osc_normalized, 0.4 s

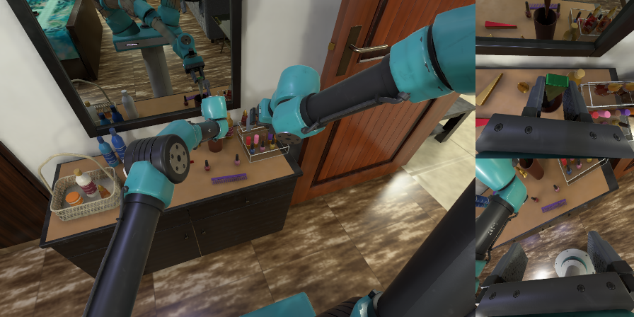R 520 -269 427, 49 6 -87, -24 -95 -21, 94. L 900 -194 234, 78 -12 -62, -16 -99 -1, 30. Camera 45 -25 868, 64 -21 -74, -31 -95 0

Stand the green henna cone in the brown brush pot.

[0.000, 0.000, 0.000, 0.000, 0.000, 0.000, -1.00, -0.034, 0.003, -0.289, 0.000, 0.000, 0.000, 0.40]
